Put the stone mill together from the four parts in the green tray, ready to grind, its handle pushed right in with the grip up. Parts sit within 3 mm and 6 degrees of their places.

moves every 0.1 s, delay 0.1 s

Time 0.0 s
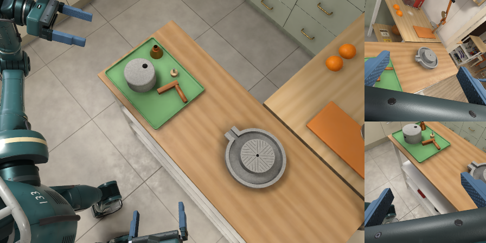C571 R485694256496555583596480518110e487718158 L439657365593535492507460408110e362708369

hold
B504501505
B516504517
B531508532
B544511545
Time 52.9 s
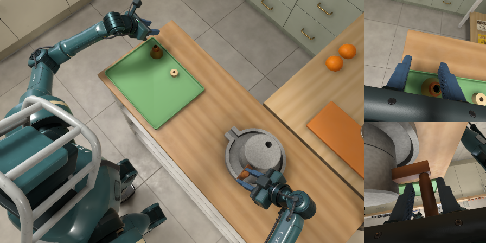C571 R551739284445570546435500424036e535704199 L471745432554571545564500423044e374730382

R515472489 L499507476
R511466491501500500506 L499510473
R501460498503501498500 L499512479
R491458507506503497519 L499512487
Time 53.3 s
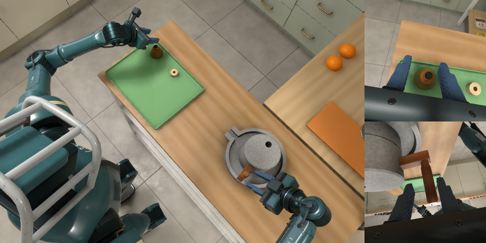C571 R556726280447570548434501425042e536699198 L470748422554571546564501424044e371731379

R480467516509504495500 L500508494
R471479522510504493527
R468491525511504492500 L500500500
R468497526511505492515
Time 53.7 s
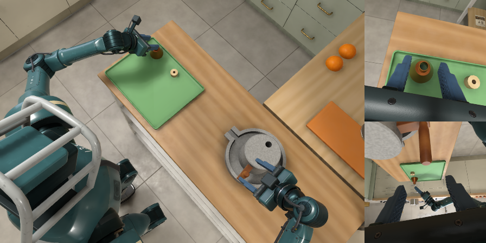C571 R547713288457567560431518430074e533698192 L470751419554571546564500424044e370732379

R472502523509505493500
R479505518507503494500
R488503510
R496501503501501499500
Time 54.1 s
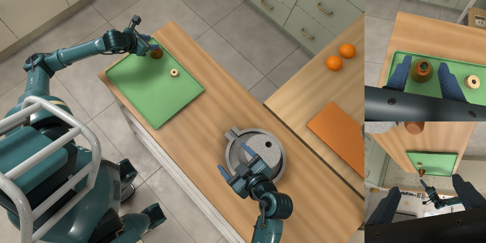C571 R536714297467564570429533437084e532699189 L470751419554571546564500424044e370732379

hold
hold
L503508502499500500491
L506515503499500500489
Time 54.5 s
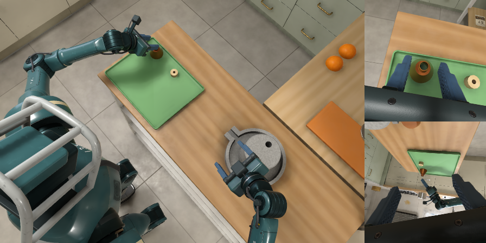C571 R535714297468564570429533438084e532699189 L470751419554571546564500424044e370733378

L506517503
L505515502
L503513502
L502511502
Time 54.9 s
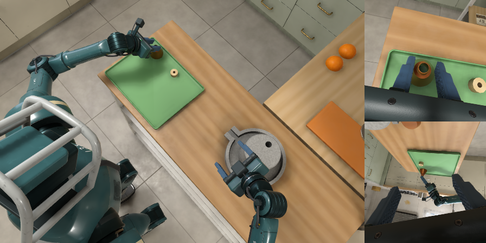C571 R535714297468564570429533438084e532699189 L473758421554571545564500424033e372736377

L501507501
L500503500
hold
hold
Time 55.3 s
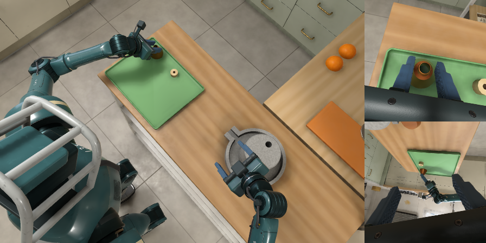C571 R535714297468564570429533438084e532699189 L473761421554571545564500423033e373737377

L500500500500500500467
hold
hold
hold
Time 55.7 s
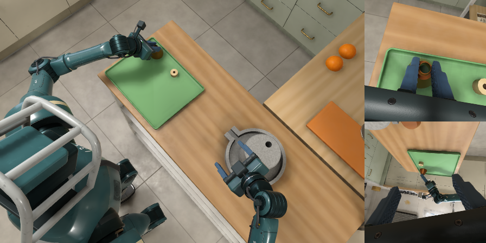C571 R535714297468564570429533438084e532699189 L473761421554571545564500423020e373737377

hold
hold
R494500510502501497500 L500485500500500499500
R488500521505503494500 L501469498
R481500530506505490500 L505459492498499496500
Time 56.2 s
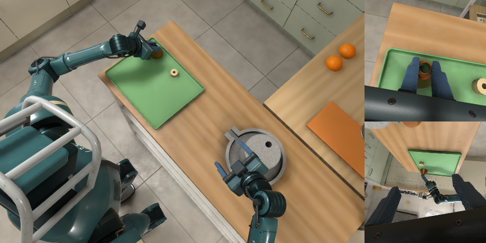C571 R534714300471563572429537439084e533699191 L473756421554571545565499424019e373735378

R477500537507506488500 L509456484495498493500
R476499539508506487500e509494523 L513461477493497489500
R478498538507506486500 L517469472491496487500
R482498531505506488500 L517475470489496487500
